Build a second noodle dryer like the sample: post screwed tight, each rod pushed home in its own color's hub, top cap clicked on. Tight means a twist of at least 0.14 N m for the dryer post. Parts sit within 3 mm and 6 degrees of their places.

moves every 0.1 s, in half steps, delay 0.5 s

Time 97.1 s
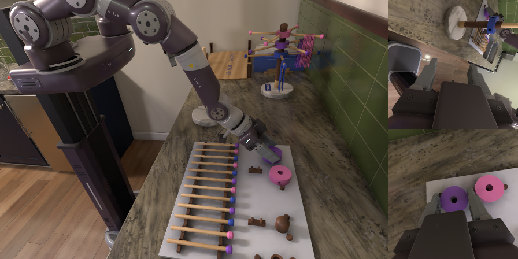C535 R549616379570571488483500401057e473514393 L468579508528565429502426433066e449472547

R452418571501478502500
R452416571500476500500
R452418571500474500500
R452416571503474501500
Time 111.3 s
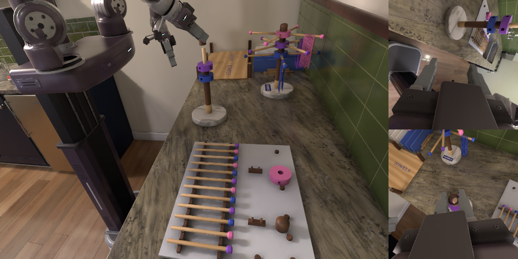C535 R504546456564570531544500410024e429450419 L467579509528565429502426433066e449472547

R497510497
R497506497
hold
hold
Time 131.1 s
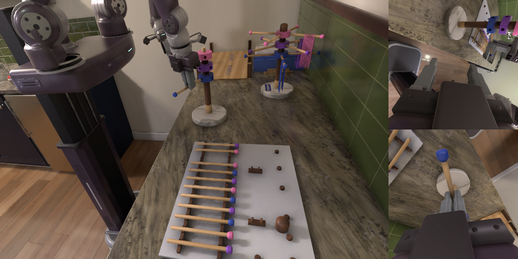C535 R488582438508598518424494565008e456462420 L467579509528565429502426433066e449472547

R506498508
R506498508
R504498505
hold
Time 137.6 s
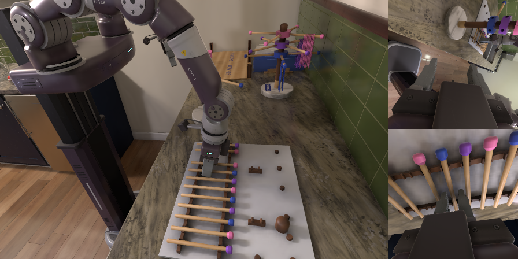C535 R496623369481598504479500402023e474507379 L468579508528565429502426433066e449472547

hold
hold
hold
hold
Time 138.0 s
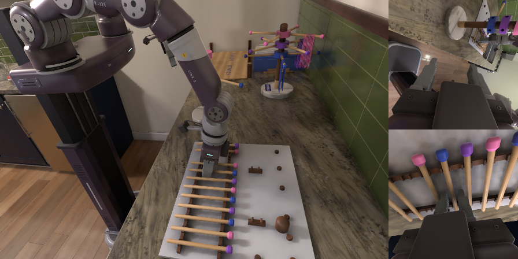C535 R496623369482598504479500402008e474507379 L467579508528565429502426433066e449472547

R498484501
R497466503500504500500
R494450518497520499500
R491446539494538496500
R487448560492556492500
R483452577492572492500
R481454587494580492500
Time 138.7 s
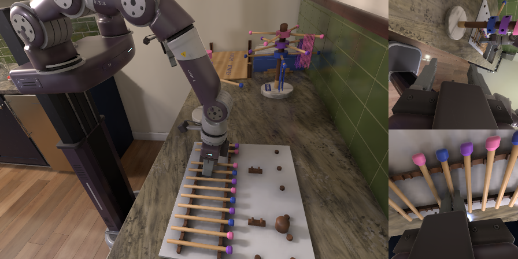C535 R496621369482598504479500402008e473503379 L468579508528565429502426433066e449472547

R481458587497580493500
R481458587499580494500
R481456587504582494500
R481454589507582495500
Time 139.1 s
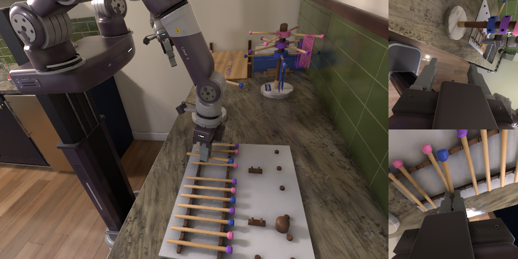C535 R494611379487599504449497414008e471490387 L467579508528565429502426433066e449472547

R484452590510580498500
R486450589513580499500
R486448589513580501500
R491448585514576503500
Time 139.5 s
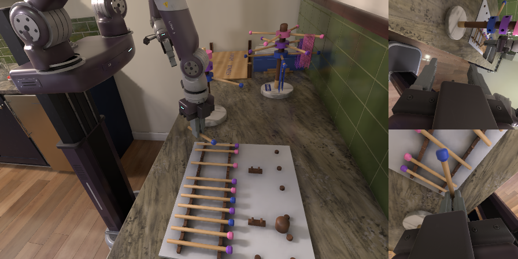C535 R491601398496600505410499457008e467478399 L467579509528565429502426433066e449472547

R496452578515566504500
R503464564512548503500
R509476551508530503500
R510488533505516502500
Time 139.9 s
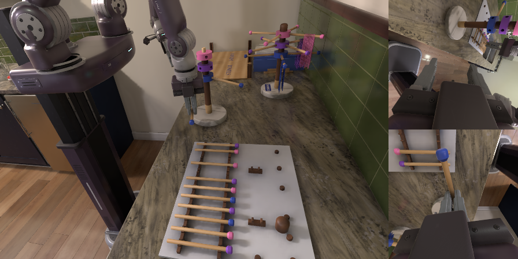C535 R487591417503599511401501516008e460468410 L467579509528565429502426433066e449472547

R510496518
R505498507
hold
R497498499
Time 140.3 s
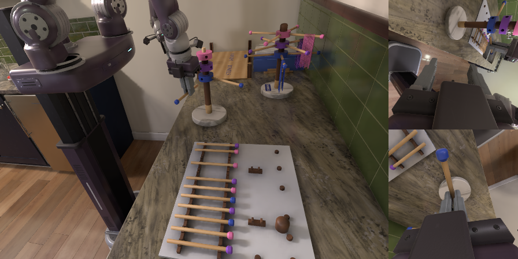C535 R487583432507598517416496555008e456462417 L467579509528565429502426433066e449472547

hold
hold
R498498501
R499498503
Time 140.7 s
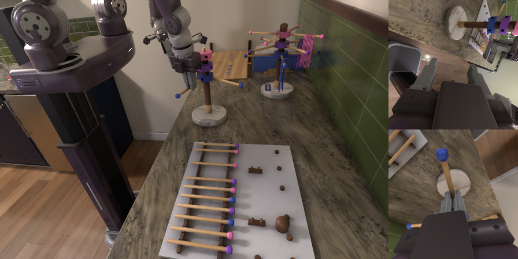C535 R489582436507598518419495558008e457463418 L468579509528565429502426433066e449472547

R500498504
R503498507
R503498507
R503498507
R506498508
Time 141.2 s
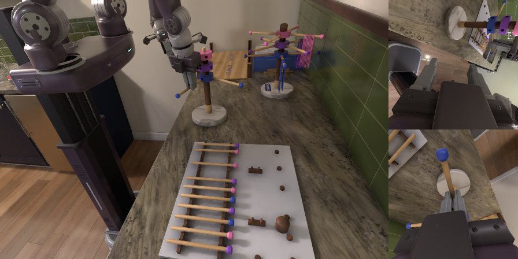C535 R489582436507598518419495558008e457463419 L467579509528565429502426433066e449472547

R506498508
R505498507
R505498507
R504498509
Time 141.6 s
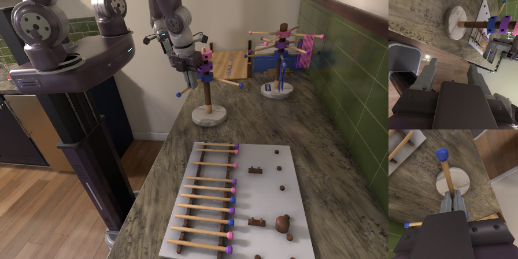C535 R490582438507598518419495558008e457463420 L467579509528565429502426433066e449472547

R502498506
hold
R497498499
hold
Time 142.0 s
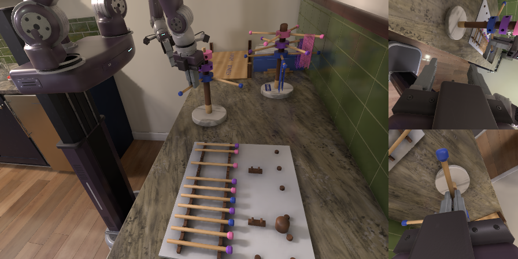C535 R492582440507598518419495558008e458464421 L468579509528565429502426433066e449472547

hold
R504498494501486497500
R515498489498468496500
R530498485498444494500
